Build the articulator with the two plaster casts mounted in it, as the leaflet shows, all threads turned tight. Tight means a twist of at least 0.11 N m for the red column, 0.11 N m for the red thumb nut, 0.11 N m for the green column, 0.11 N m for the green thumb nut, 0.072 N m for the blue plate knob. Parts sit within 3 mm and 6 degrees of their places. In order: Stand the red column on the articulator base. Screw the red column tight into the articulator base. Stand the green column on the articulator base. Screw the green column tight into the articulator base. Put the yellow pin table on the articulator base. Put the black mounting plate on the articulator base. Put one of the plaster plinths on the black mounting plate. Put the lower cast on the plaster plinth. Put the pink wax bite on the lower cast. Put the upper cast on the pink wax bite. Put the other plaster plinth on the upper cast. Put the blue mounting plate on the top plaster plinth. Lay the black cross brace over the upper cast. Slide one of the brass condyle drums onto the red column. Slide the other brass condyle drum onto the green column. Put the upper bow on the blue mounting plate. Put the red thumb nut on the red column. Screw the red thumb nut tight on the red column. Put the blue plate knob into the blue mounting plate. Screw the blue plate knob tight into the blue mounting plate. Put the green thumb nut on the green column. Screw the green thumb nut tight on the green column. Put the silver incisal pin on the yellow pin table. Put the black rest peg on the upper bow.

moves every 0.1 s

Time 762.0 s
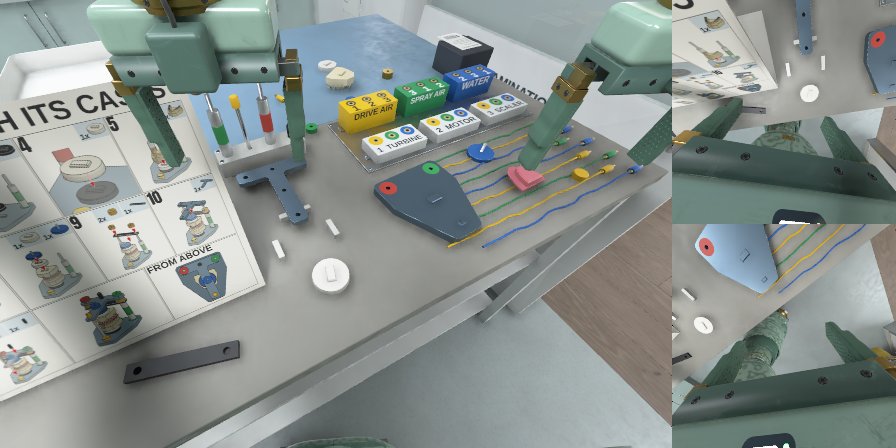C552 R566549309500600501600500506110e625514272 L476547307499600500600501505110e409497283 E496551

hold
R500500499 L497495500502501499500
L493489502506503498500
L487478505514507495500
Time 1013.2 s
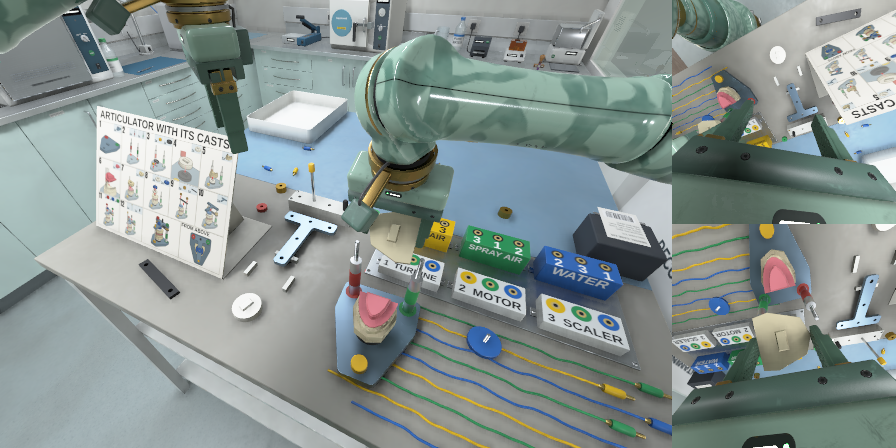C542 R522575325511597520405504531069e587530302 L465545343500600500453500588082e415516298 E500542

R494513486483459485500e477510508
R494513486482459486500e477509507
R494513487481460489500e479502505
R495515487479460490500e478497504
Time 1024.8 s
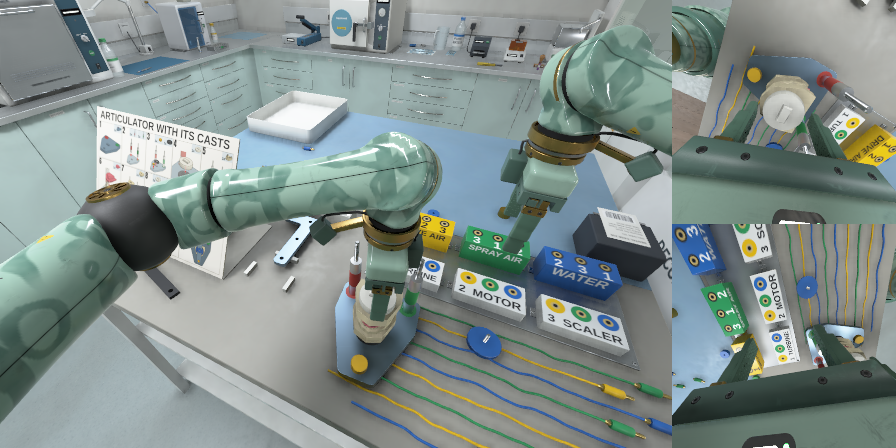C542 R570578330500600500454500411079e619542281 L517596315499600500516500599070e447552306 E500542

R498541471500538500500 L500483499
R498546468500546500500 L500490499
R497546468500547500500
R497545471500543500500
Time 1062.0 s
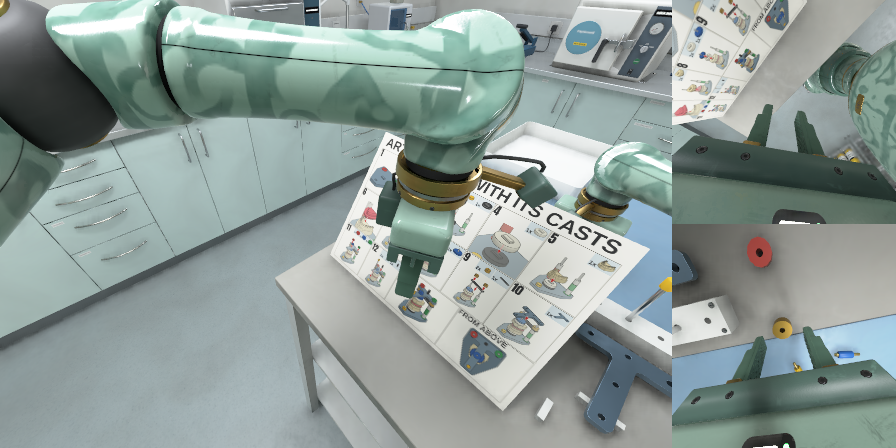C542 R621617351499600500436499577052e620553279 L522572303499600500462500407032e451515302 E500542

R502511499500500499500
R502517499e498504502
R501520499
R500516499
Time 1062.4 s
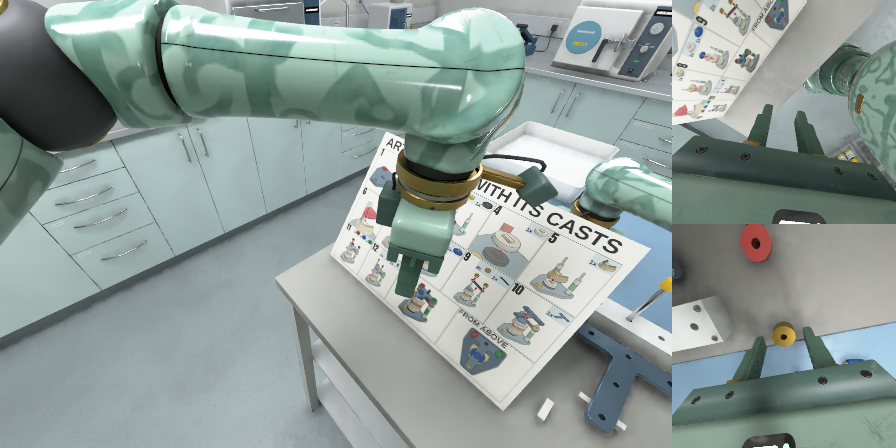C542 R621625351500600500436500577052e619555280 L522572303499600500462500407032e451515302 E500542

R499511499
hold
R500501500
hold
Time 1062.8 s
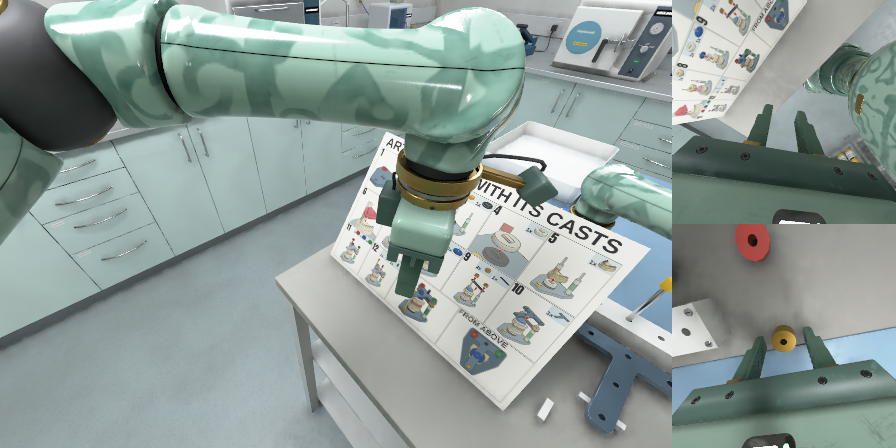C542 R621627351500600500436500577052e618556280 L522572303499600500462500407032e451515302 E500542

R500499499500500500473
R500499499
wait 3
R500499500500500500492
hold
hold
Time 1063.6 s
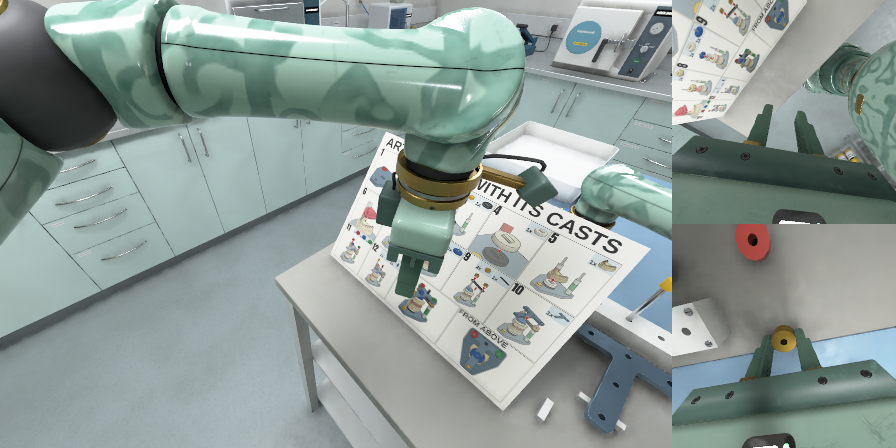C542 R621627351500600500436500577031e618556280 L522572303499600500462500407032e451515302 E500542

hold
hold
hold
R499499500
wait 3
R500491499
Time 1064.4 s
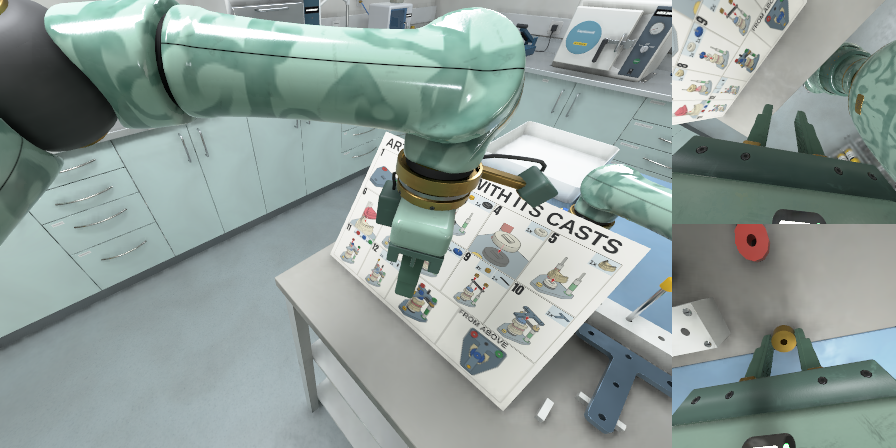C542 R621627351500600500436500577031e618556280 L522572303499600500462500407032e451515302 E500542

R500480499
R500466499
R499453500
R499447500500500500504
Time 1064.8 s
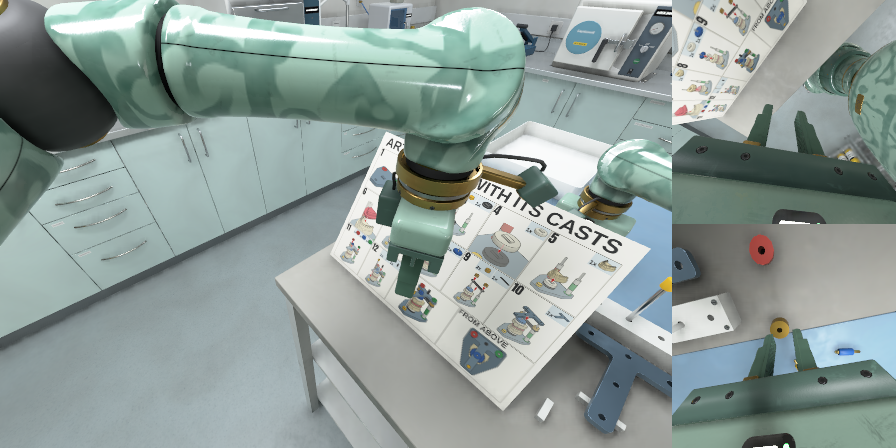C542 R621613351500600501436500577023e620550279 L522572303499600500462500407032e451515302 E500542

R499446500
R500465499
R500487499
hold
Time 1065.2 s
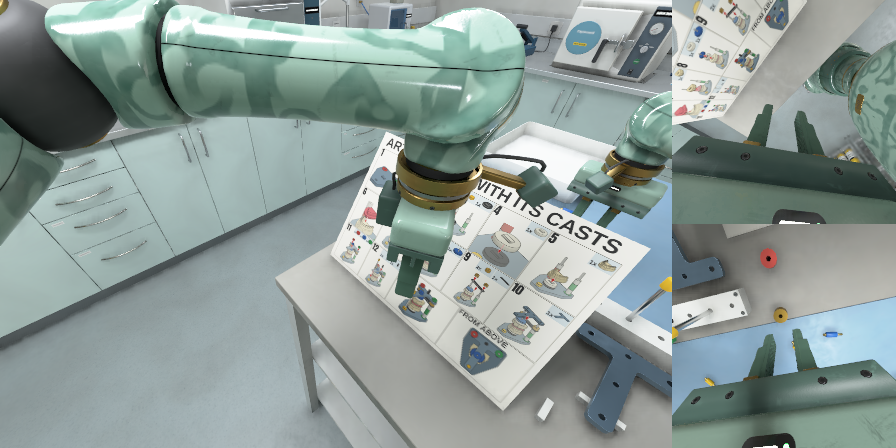C542 R621598351500600501436500577025e622545278 L522572303499600500462500407032e451515302 E500542

R500500500500500500527
R500503499
R501508498
R502518498
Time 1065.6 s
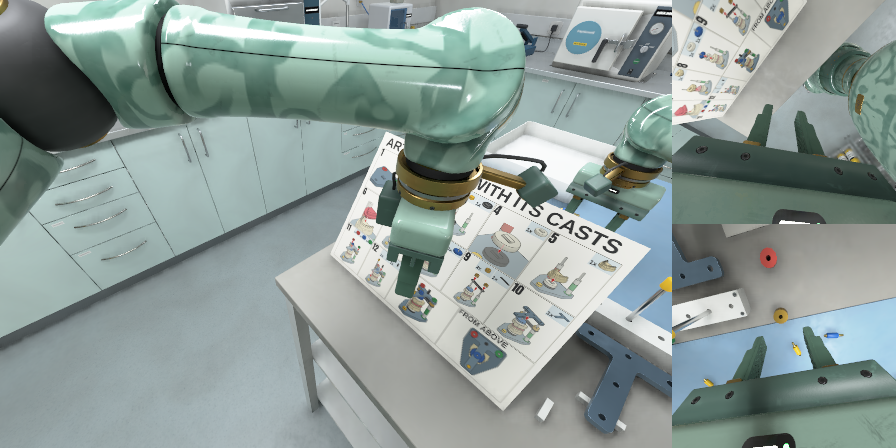C542 R621600351500600501436500577052e622545278 L522572303499600500462500407032e451515302 E500542

R503527498
R502530499
R501529499500500501500
R500523499
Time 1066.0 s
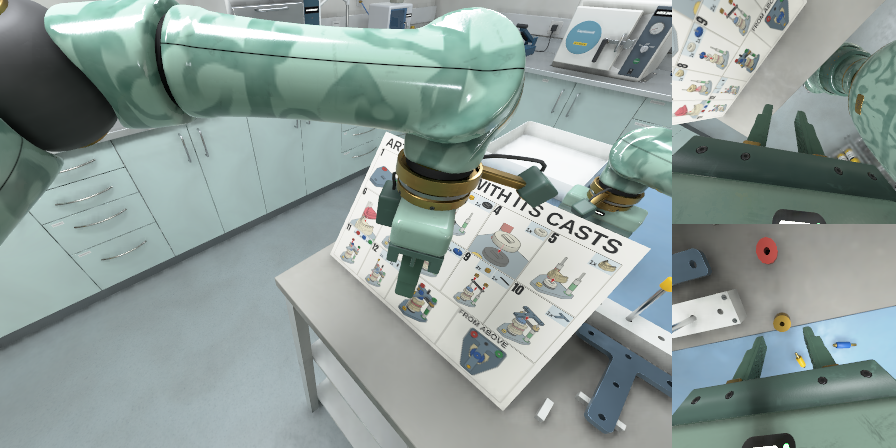C542 R622612350500600500436500577052e621551278 L522572303499600500462500407032e451515302 E500542

R500514499500500500500
R500507499
hold
hold
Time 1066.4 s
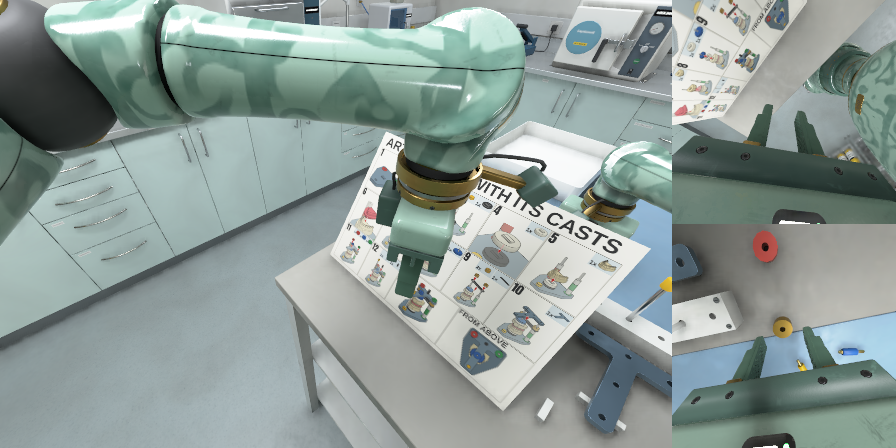C542 R623616350500600500436500577052e620553278 L522572303499600500462500407032e451515302 E500542

hold
hold
R500505499
R501513499
R501519499
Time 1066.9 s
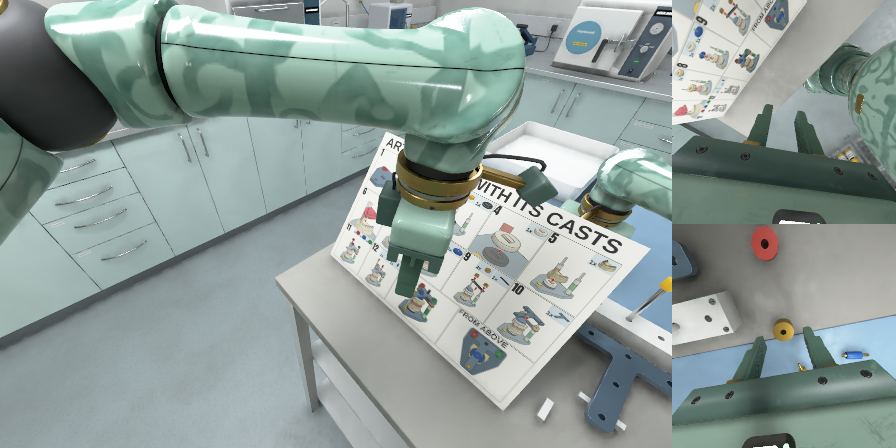C542 R623620350500600500436500577052e620554278 L522572303499600500462500407032e451515302 E500542

R501521499
R501517499
R500511500
R499505500
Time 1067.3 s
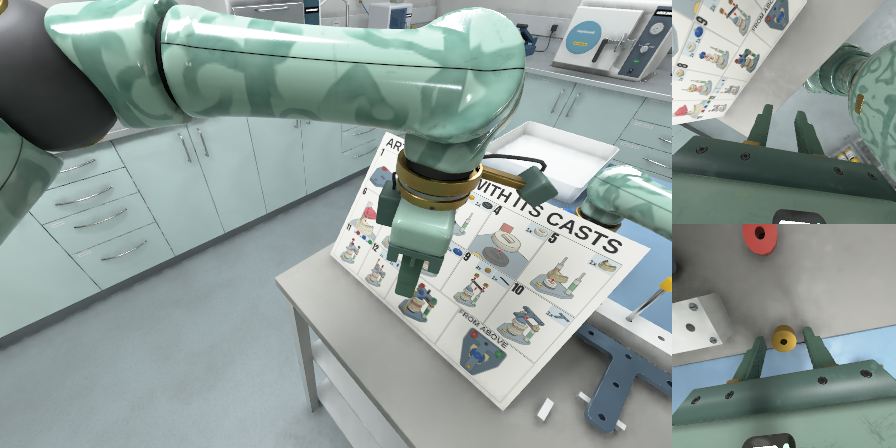C542 R623627350500600500436500577052e619558279 L522572303499600500462500407032e451515302 E500542

hold
hold
R500499499500500500472
hold
hold
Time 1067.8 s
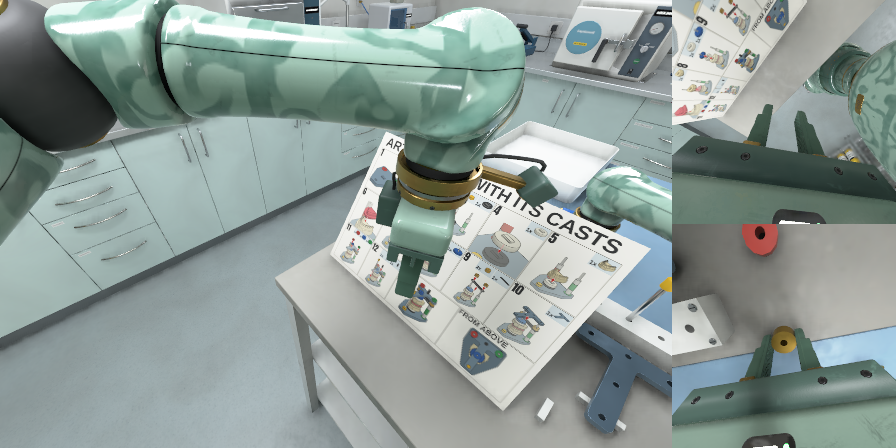C542 R623627350500600500436500577029e619558279 L522572303499600500462500407032e451515302 E500542

hold
hold
R500499500500500500493
hold
hold
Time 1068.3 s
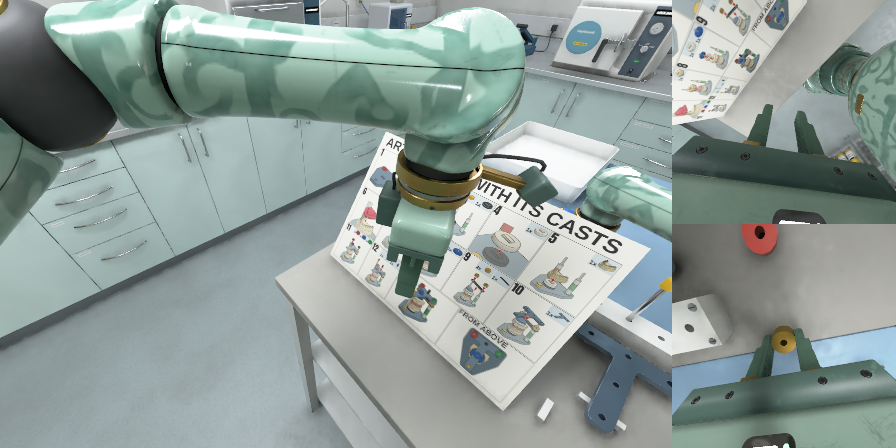C542 R623627350500600500436500577029e618558279 L522572303499600500462500407032e451515302 E500542

R500491500
R500481500
R499466499
R499454499e507478497
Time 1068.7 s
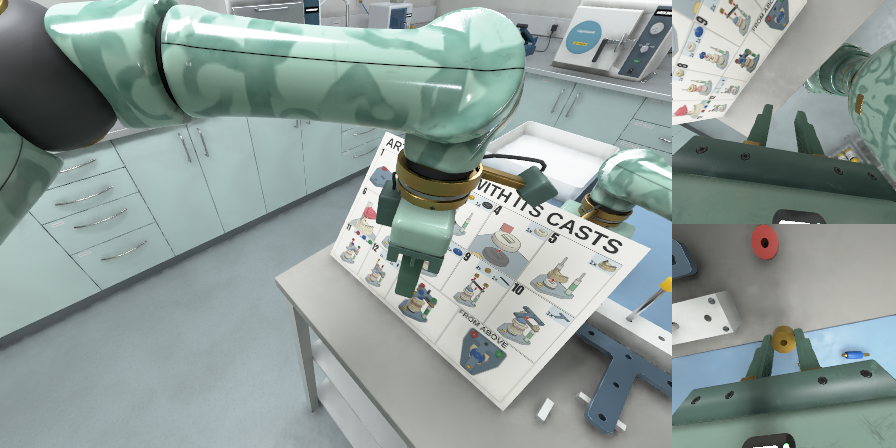C542 R623617350500600500436500577029e620555278 L522572303499600500462500407032e451515302 E500542

R500451499
R500457499
R500469500
R500481500
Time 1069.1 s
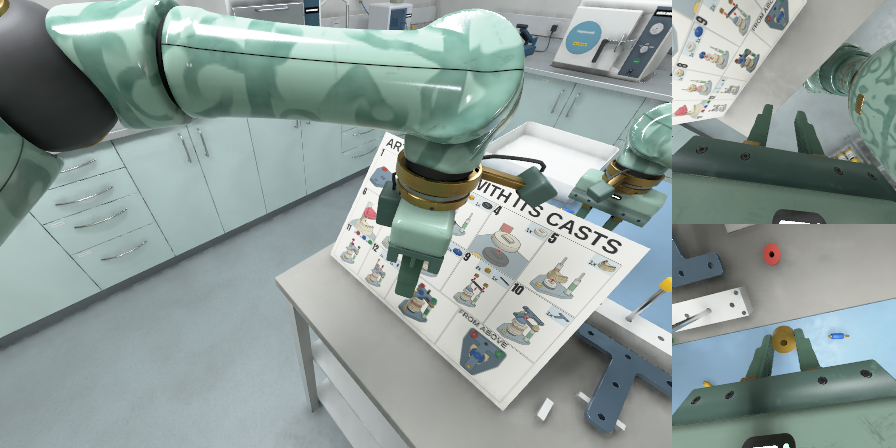C542 R623601350499600500436500577029e622547277 L522572303499600500462500407032e451515302 E500542

R500491500
hold
hold
hold
B498498500
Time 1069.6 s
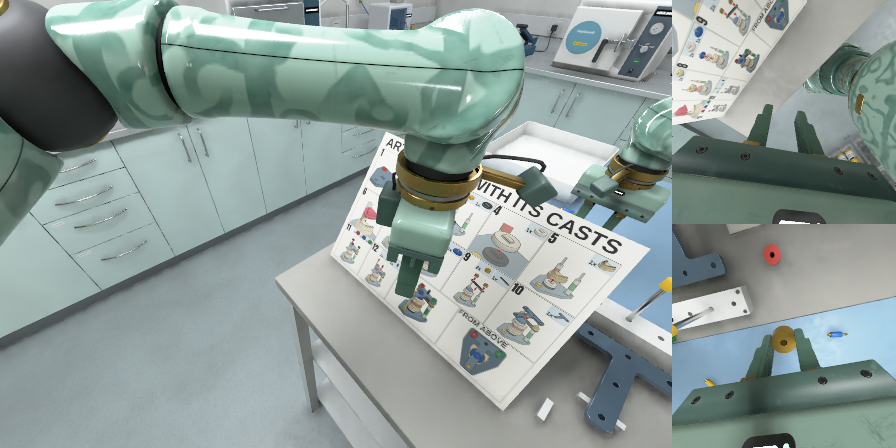C542 R623600350499600500436500577029e622546278 L522572303499600500462500407032e451515302 E500542

B494495500
B490491500
B486488500
B483485500
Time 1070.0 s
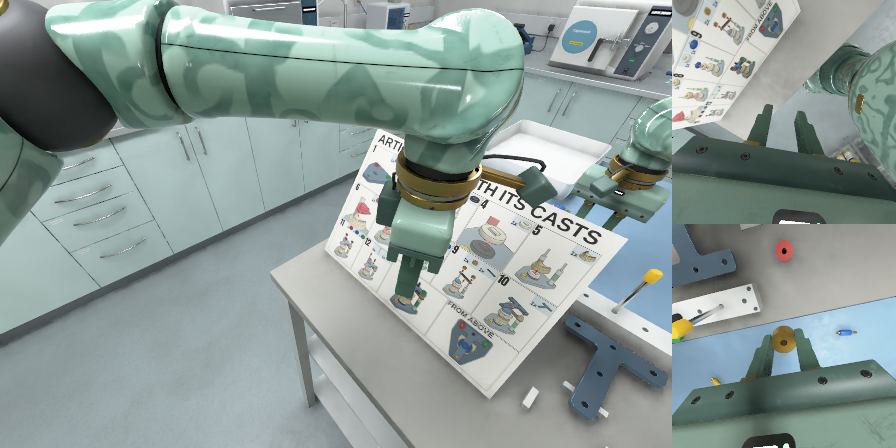C542 R623600350499600500436500577029e621546279 L522572303499600500462500407032e450515303 E500542

B479482500
B476479500
B473476500
B470474499
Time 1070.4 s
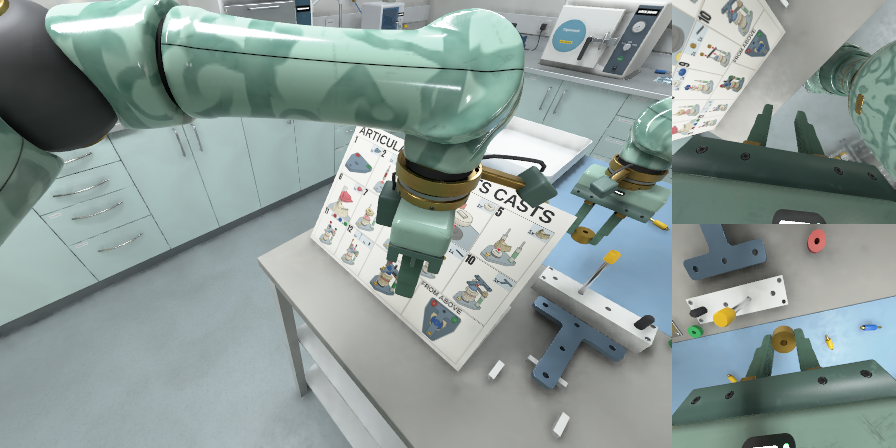C542 R623600350500600500436500577029e620546279 L522572303499600500462500407032e449515303 E500542

B468473499
B467471500
B466470500
B465470500
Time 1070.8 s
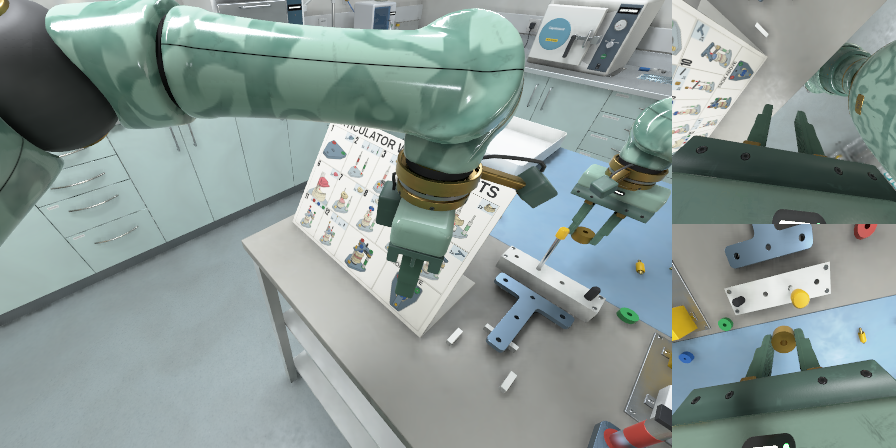C542 R623600350499600500436500577029e620546279 L522572303499600500462500407032e449515303 E500542

B465470499
B465470499
B466471500
B468472500
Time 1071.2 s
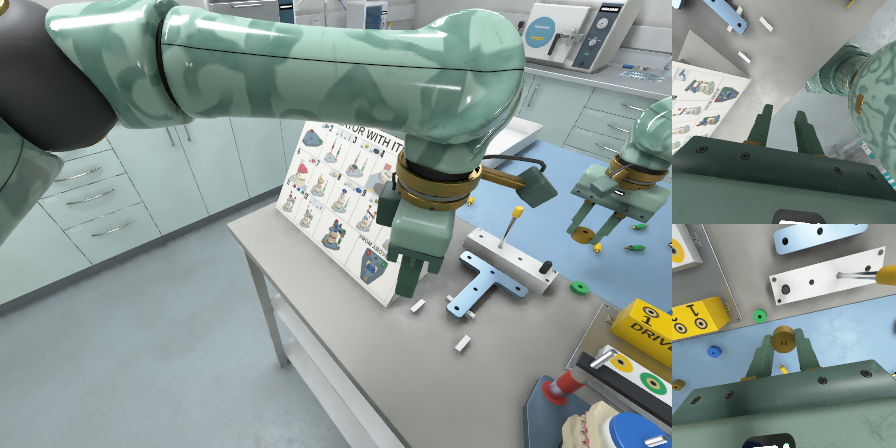C542 R623600350499600500436500577029e620546280 L522572303499600500462500407032e449515304 E500542

B470473500
R499499500 B472475500
B474477500
B477480499
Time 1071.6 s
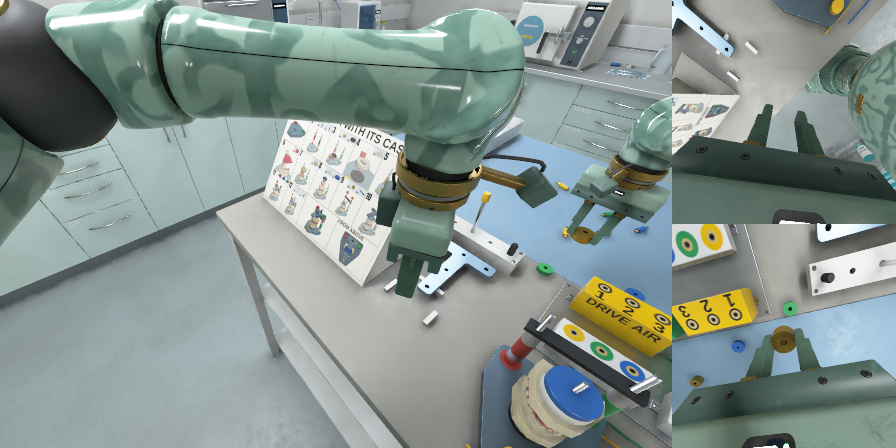C542 R623600350499600500436500577029e621546279 L522572303499600500462500407032e449515303 E500542

B480483499
B483486500
B488489500
B492492500
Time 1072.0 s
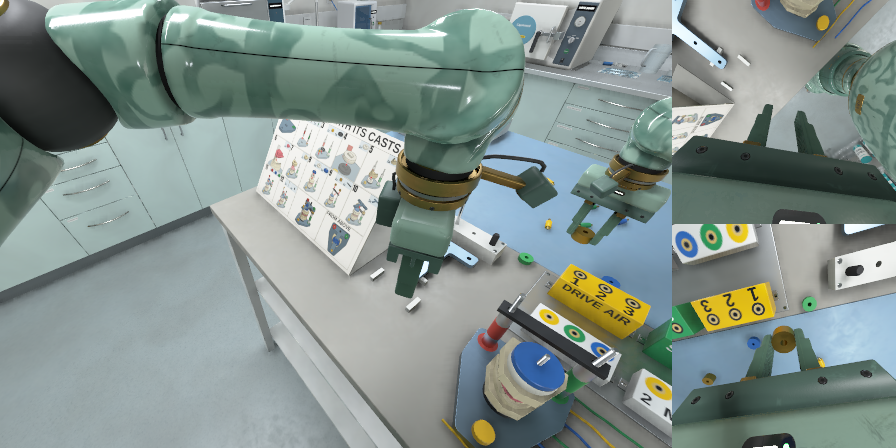C542 R623599350499600500436500577029e621546278 L522572303499600500462500407032e450515302 E500542

B495496500
hold
hold
hold
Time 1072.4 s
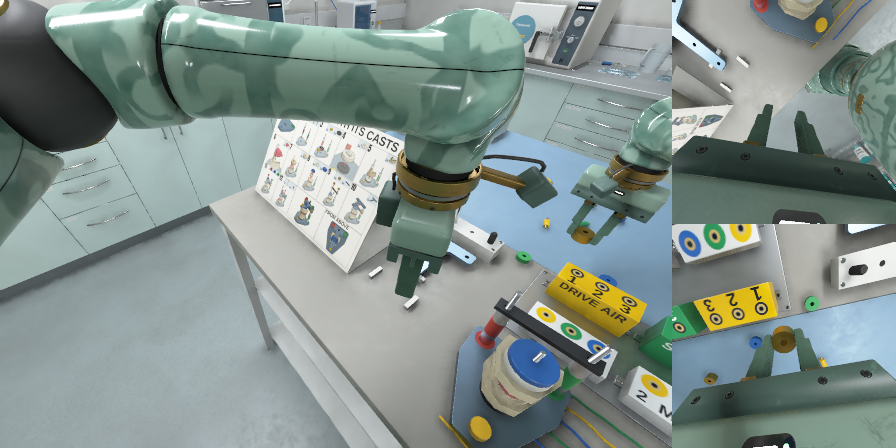C542 R623599350500600500436500577029e622546278 L522572303499600500462500407032e451515302 E500542

hold
hold
hold
hold
R493496495500503500500
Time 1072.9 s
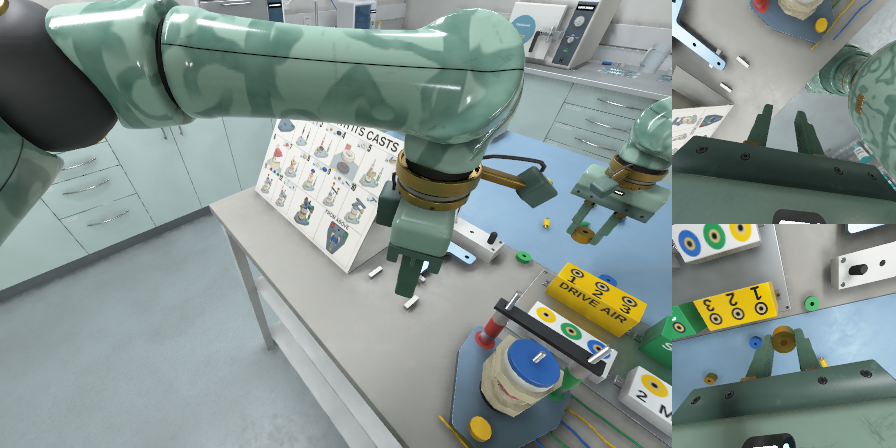C542 R623599350499600500436500577029e622546278 L522572303499600500462500407032e451515302 E500542

R486493489500508500500
R475488481500515500500
R465484474500523500500
R460482469499530500500
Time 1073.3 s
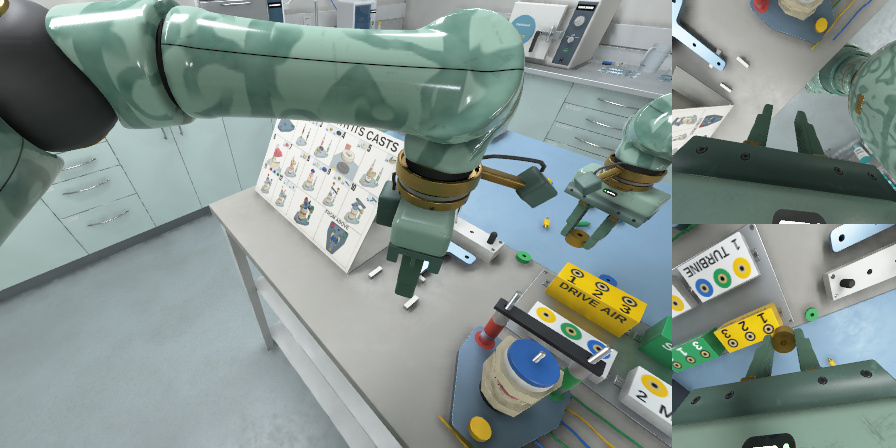C542 R613595343500600501455499589029e627543271 L522572303499600500462500407032e451515302 E500542

R457481467499534501500
R457482468499537501500
R457482468498539500500
R457481468498539500500
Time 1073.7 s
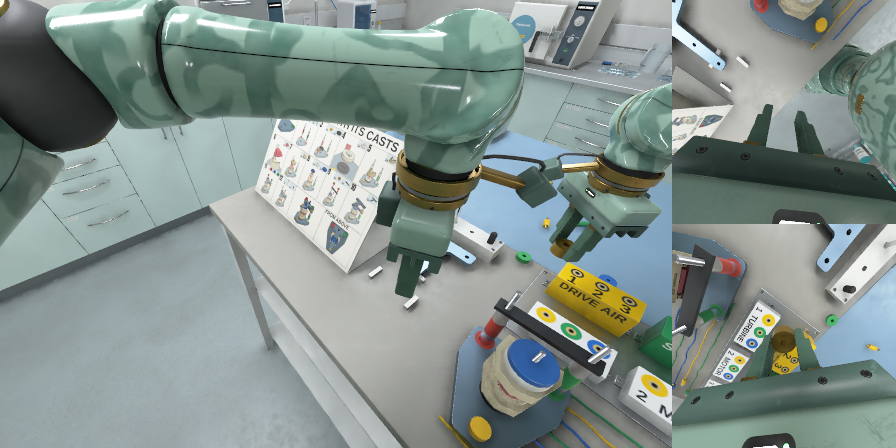C542 R594587329500600501509499600029e630538266 L522572303499600500462500407032e451515302 E500542

R456480468499538500500
R456481467499536501500
R458483468499533501500
R463491472499527500500
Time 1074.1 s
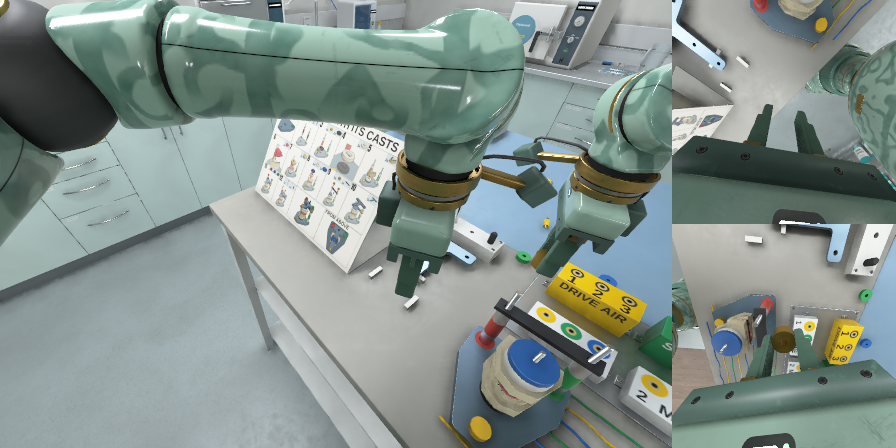C542 R575580315500600501559500581029e629531267 L522572303499600500462500407032e451515302 E500542

R471501478499520500500
R483509488500511500500
R494511496
R499507499
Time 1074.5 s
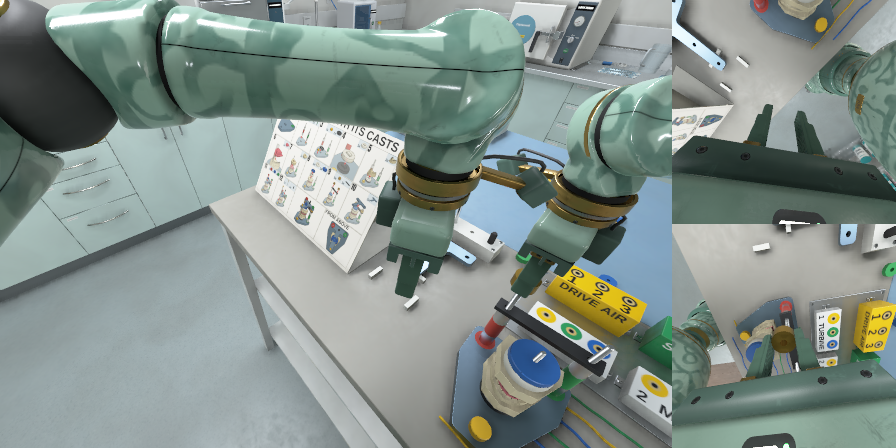C542 R567583310500600500573499569029e627530270 L522572303499600500462500407032e451515302 E500542

hold
R500499500
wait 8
R500500499
hold
hold
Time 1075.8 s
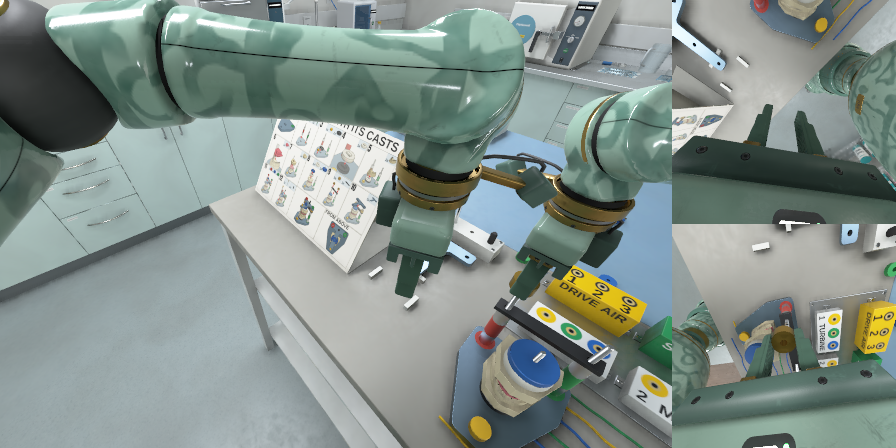C542 R567583310500600500573499569029e627530270 L522572303499600500462500407032e451515302 E500542

hold
R503503501
R505507502
R503507501
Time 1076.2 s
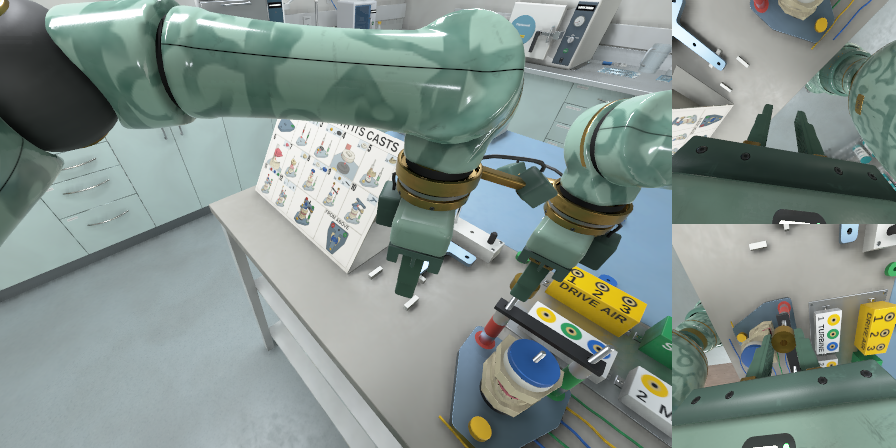C542 R568585310500600500573500569029e627531269 L522572303499600500462500407032e451515302 E500542

R501505500
hold
R500501499
R500502500
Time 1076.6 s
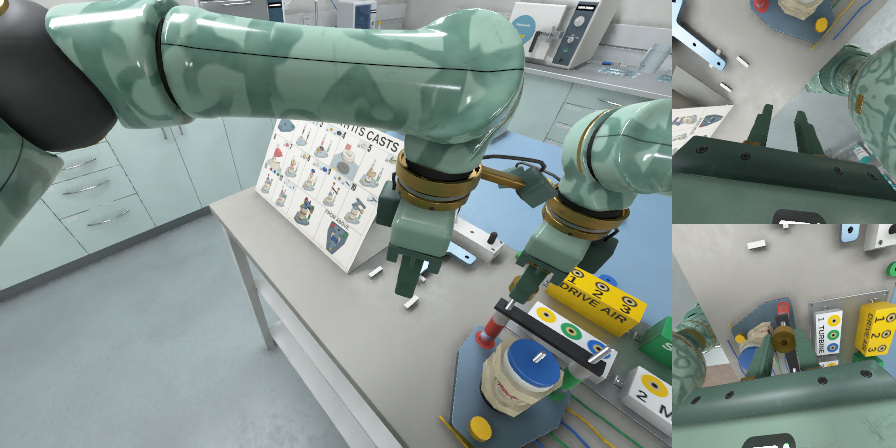C542 R568587310500600500573500569029e628532269 L522572303499600500462500407032e451515302 E500542

R500503500
R500503500
R500503499
hold
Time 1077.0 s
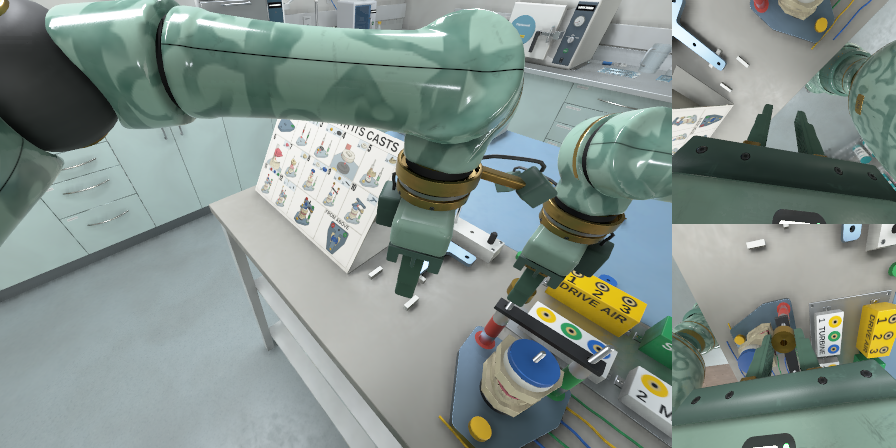C542 R568588310500600500573500569029e628533269 L522572303499600500462500407032e451515302 E500542

hold
hold
R500506500
R500512500
R500516499
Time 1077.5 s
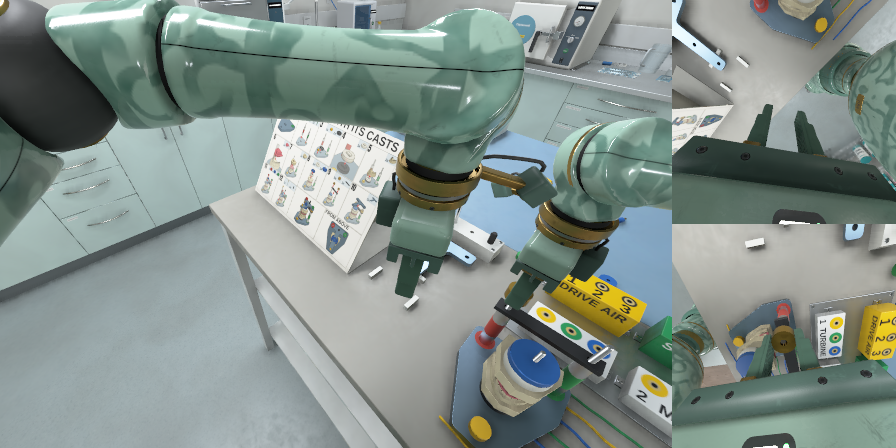C542 R568591310500600500573500569029e628534269 L522572303499600500462500407032e451515302 E500542

R500517499e501506500
R500513499e499503501
R500507500e499501501
hold
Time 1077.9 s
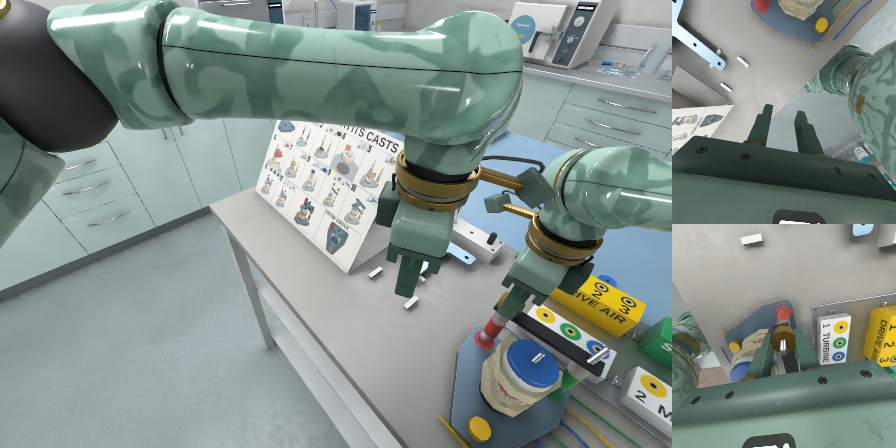C542 R568598311500600500573499569029e628536270 L522572303499600500462500407032e451515302 E500542

R500501499
hold
hold
R500501499499500500515
hold
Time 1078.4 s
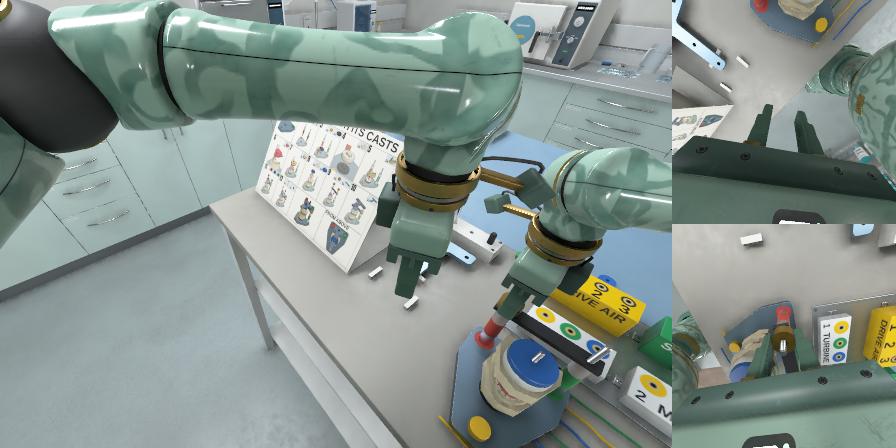C542 R568598310500600500573500569037e628536270 L522572303499600500462500407032e451515302 E500542

hold
hold
hold
hold
R500490500
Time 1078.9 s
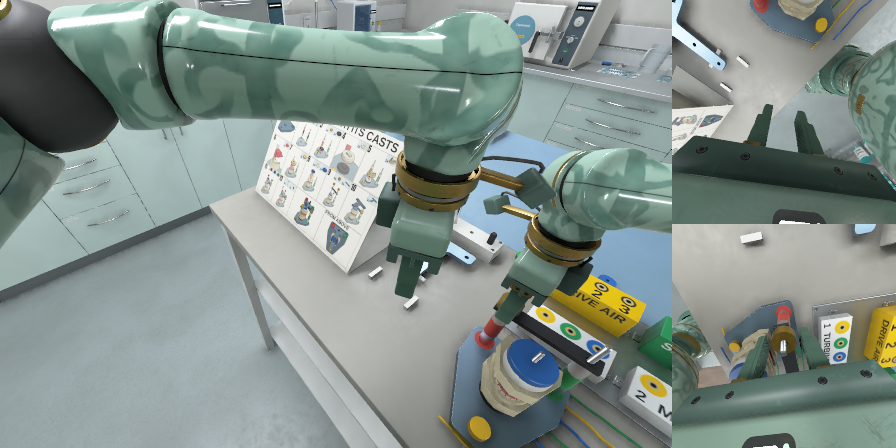C542 R568597310500600500573500569044e628536270 L522572303499600500462500407032e451515302 E500542

R501479500
R506464500
R515453502500500500508
R531455504
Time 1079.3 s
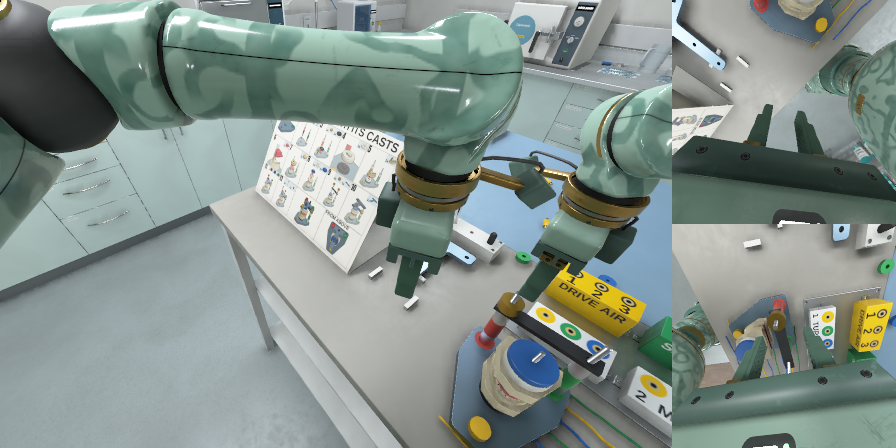C542 R573581311500600500573500569052e629531267 L522572303499600500462500407032e451515302 E500542

R545463505
R555474505500500500500
R560484506500502500500
R562492507501512497500
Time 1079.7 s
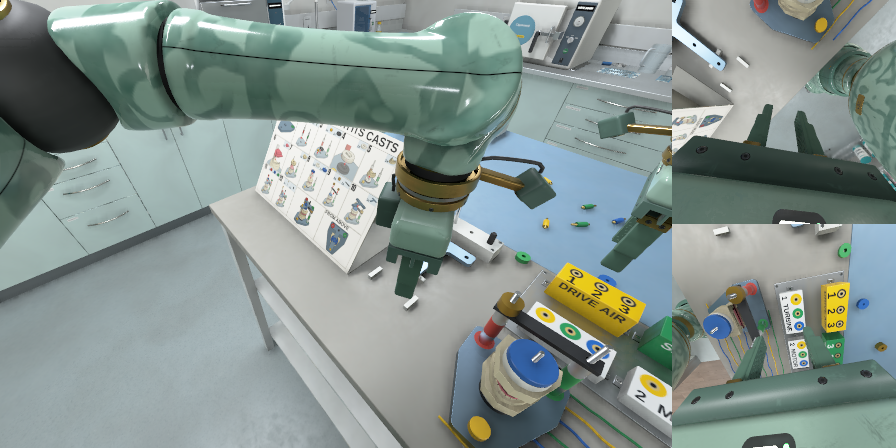C542 R598571314499600501575500566052e634531255 L522572303499600500462500407032e451515302 E500542

R565496508503523494500
R565499508505531493500
R566500508506537492500
R566500507508541492500
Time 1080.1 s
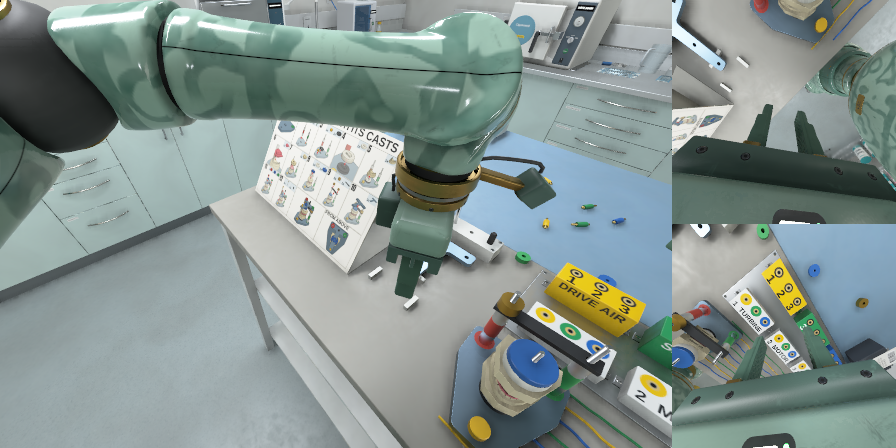C542 R626570317510599505597489522052e637534247 L522572303499600500462500407032e451515302 E500542

R567500508510544493500
R567500508513545493500
R566500508514544493500
R565503508515543495500
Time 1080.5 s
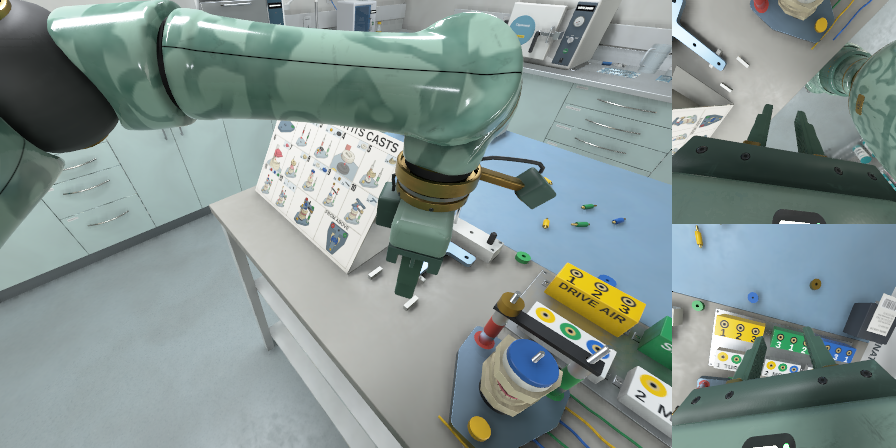C542 R655570321524596512588483455052e638536244 L522572303499600500462500407032e451515302 E500542

R565507508517542495500
R563515507517538496500
R558524506516532497500
R550537505512524497500
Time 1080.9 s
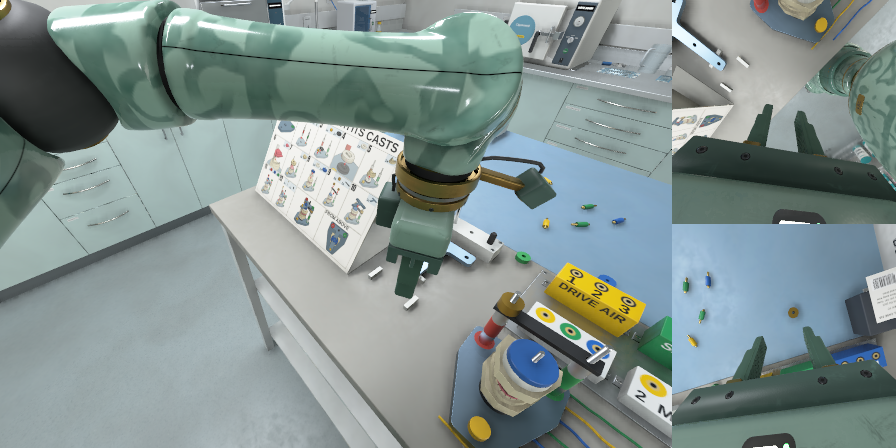C542 R681579323536592517551496414052e638537246 L522572303499600500462500407032e451515302 E500542

R540547504508516498500e498506509
R527554503505508498500e498508511
R517557501e497510510
R509556499
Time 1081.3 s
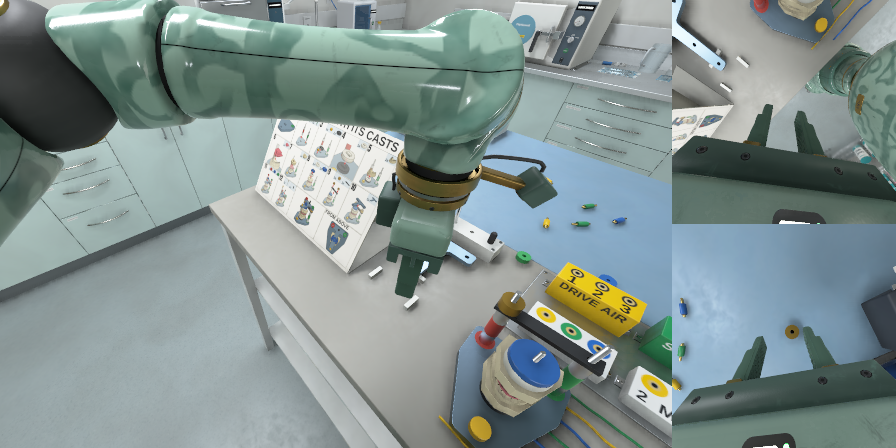C542 R692603324539590518542500409052e636540251 L522572303499600500462500407032e451515302 E500542

R504548499
R501535499
R500520499
R499509499
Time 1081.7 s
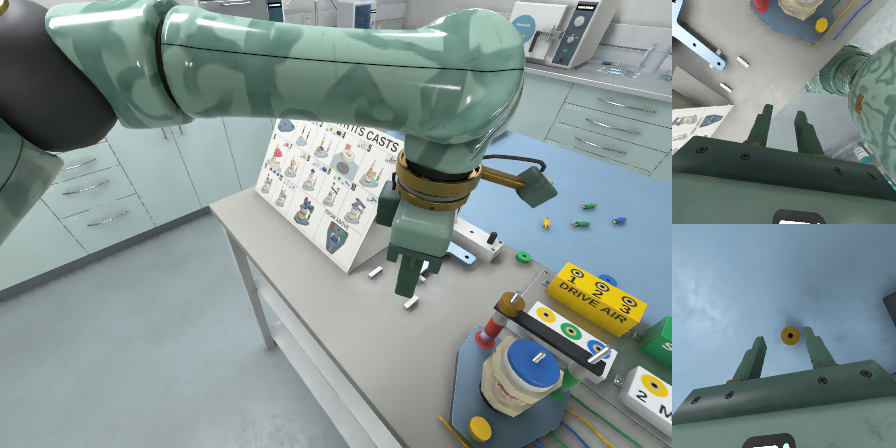C542 R692616325540590518542500409052e635545255 L522572303499600500462500407032e451515302 E500542

hold
hold
R500500499
hold
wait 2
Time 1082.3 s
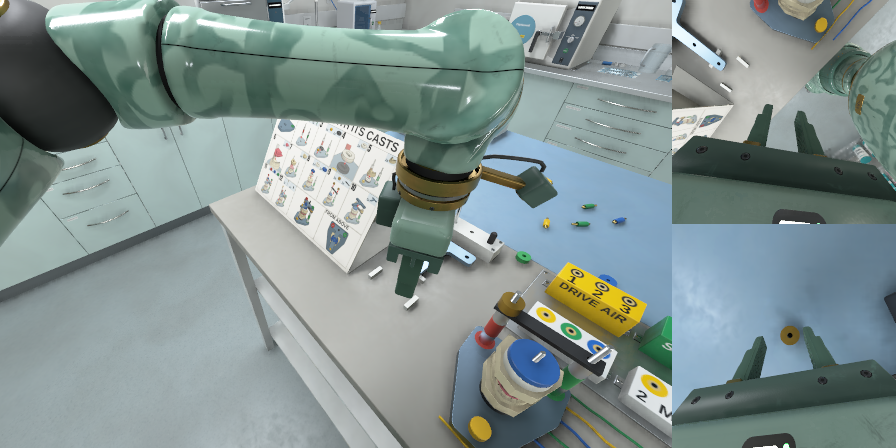C542 R692616324540590519542500409052e635545255 L522572303499600500462500407032e451515302 E500542

R503504498
R505511497
R504518497
R503522498
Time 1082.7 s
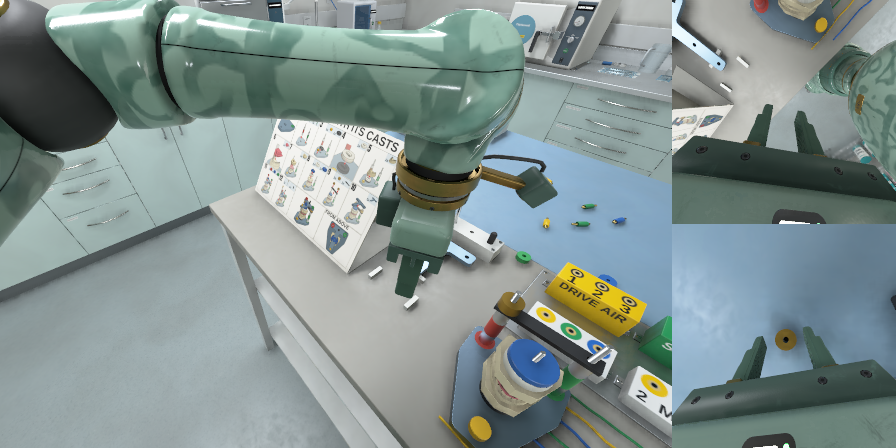C542 R694622323540590518542500409052e634547257 L522572303499600500462500407032e451515302 E500542

R501518499
R500511499
R500504499
hold
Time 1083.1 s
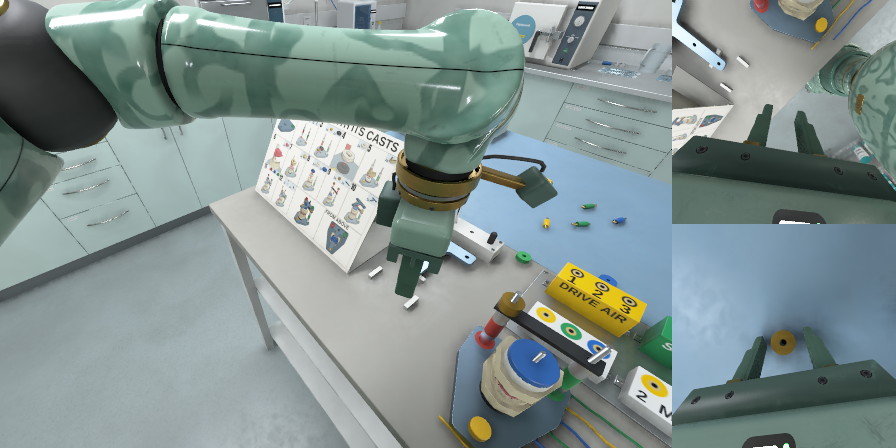C542 R694627323540590519542500409052e633550259 L522572303499600500462500407032e451515302 E500542

R499500500
R499500500500500500472
hold
hold
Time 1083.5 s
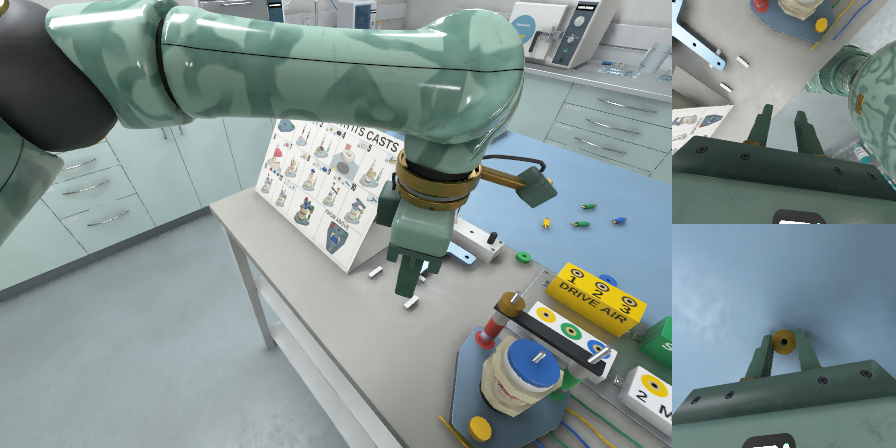C542 R694627323540590519542500409031e633550259 L522572303499600500462500407032e451515302 E500542

hold
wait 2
R499491499499499500490
R496482498498496501500
R481475494494487502500
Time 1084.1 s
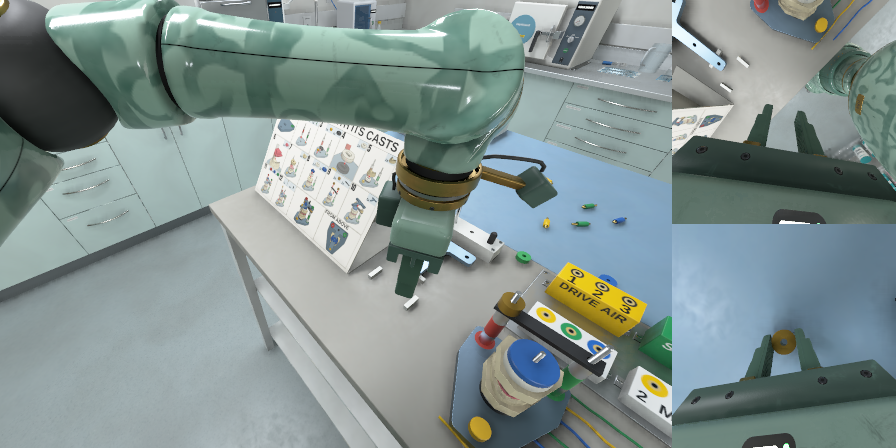C542 R692622322538591518547498412030e634548257 L522572303499600500462500407032e451515302 E500542

R463471489489477503500
R451472484485469504500
R447476483484464505500
R446478483485460506500
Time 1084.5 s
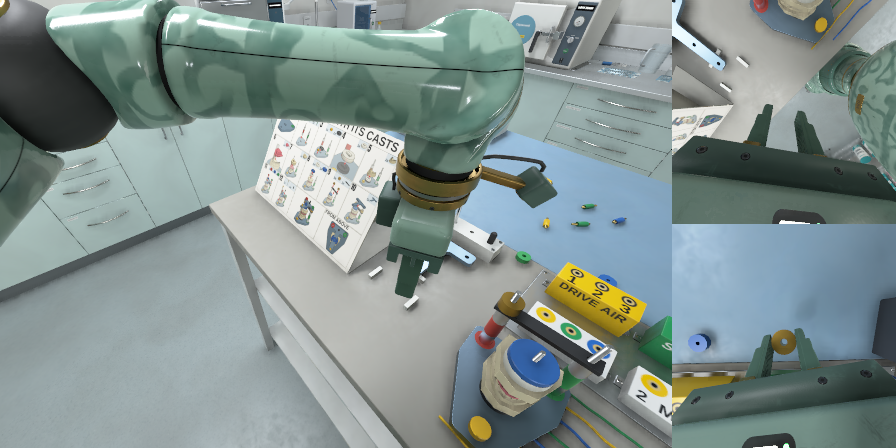C542 R671611316525596513583486446030e638543242 L522572303499600500462500407032e451515302 E500542

R447478483486458508500
R449479483487457509500
R451480484489457509500
R451480485491456510500
